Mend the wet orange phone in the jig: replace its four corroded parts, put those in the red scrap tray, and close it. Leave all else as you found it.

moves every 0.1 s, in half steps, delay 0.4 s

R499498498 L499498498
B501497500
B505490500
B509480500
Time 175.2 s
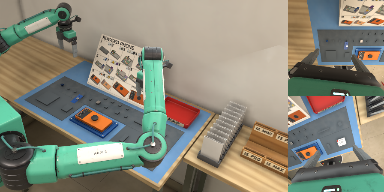C536 R512690502500600500572500430110e511673417 L410686596500600500571500430110e326671585

B514470500
B518461500
B521454499
B524447499
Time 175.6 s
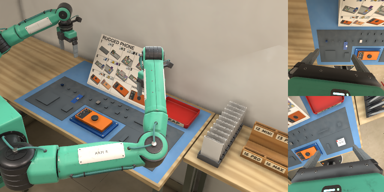C536 R514689501500600499572500430110e512673416 L412686596501600499571499430110e327671585

B526443500
B528440500
B528439499
B528439499
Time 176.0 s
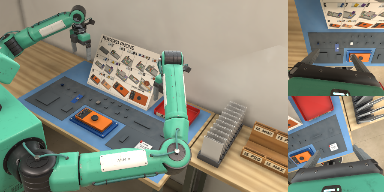C536 R534690494500600499572500430110e529673410 L431687589500600500571499430110e344671579

B526442500
B525446500
B522451499
B519459499
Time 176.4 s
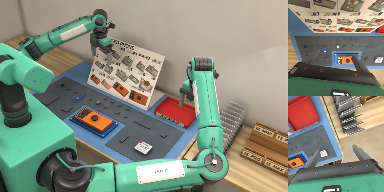C536 R560690484500600499572500430110e555673401 L458687579500600500571499429110e370671570

B515468500
B510477500
B506487500
hold
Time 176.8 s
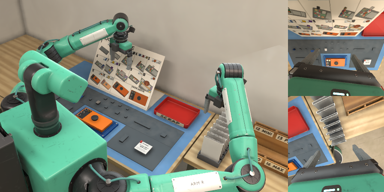C536 R584690475499600500572500430110e579673391 L482686570500600500571500429110e395671561

hold
hold
hold
hold
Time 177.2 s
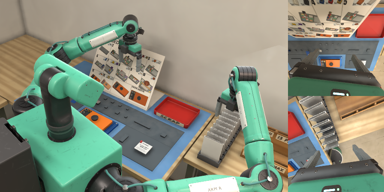C536 R593690472499600500572500430110e590673387 L491686567500600500571500429110e405671557

hold
hold
hold
E507500
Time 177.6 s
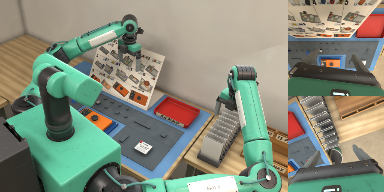C536 R592690472500600499572500430110e590673387 L490686567500600500571499429110e406671557

E529500
E561500
E590499
E603499
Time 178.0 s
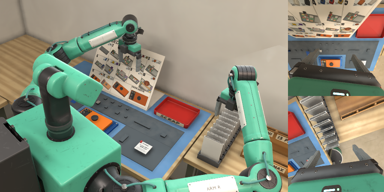C536 R592690472500600499572500430110e590673387 L490686567500600500571499429110e406671557

E595499
E567500
hold
hold
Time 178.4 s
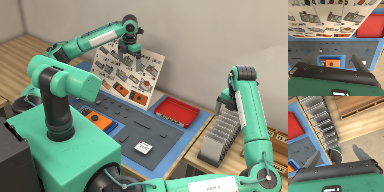C536 R592690472500600499572500430110e590673387 L490686567500600500571499429110e406671557

hold
hold
hold
hold
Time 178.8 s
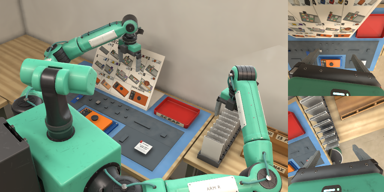C536 R592690472500600499572500430110e590673387 L490686567500600500571499429110e406671557

L491506491500508500500e488494500
L481514483500516500500e474488500
L470522474500524500500e457482499
L464530467500530500496e451482498
L460534464500534500500e444480495
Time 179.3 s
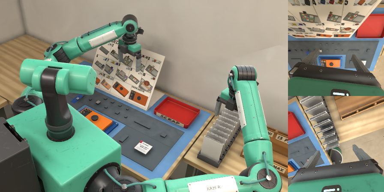C536 R592690472500600499572500430110e590673387 L490687567500600500570499429110e406671557

L460536462500536500500e448490494
L460536462498538500500
L460536462498538500497
L460536462500536500507
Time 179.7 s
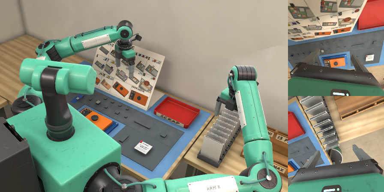C536 R592690472500600499572500430110e590673387 L484692561500600500555500417106e396667556

L460536462500536500500
L460536462498536500500
L460536462498536500497
L460536462500536500500
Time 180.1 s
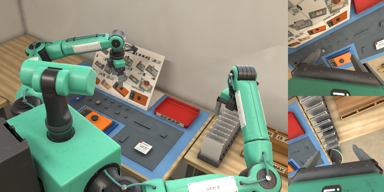C536 R592690472500600499572500430110e590674388 L475701554500600500530500405103e385668555

L460534462500536500500
L460536462500538500500
L460536462500538500496e464506488
L460536464500536500500
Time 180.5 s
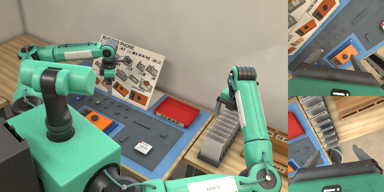C536 R592690472500600499572500430110e590674388 L467709546500600500503500400100e376672553

L460534464500536500500
L464534465500536500500
L469532470500536502500
L471538472500530502500
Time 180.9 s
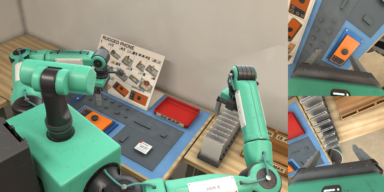C536 R592690472500600499572500430110e590673388 L458717538500600500476500403096e367674550

L474542474498522500503
L481540481498512500500
L488532490500504500495
L495518495
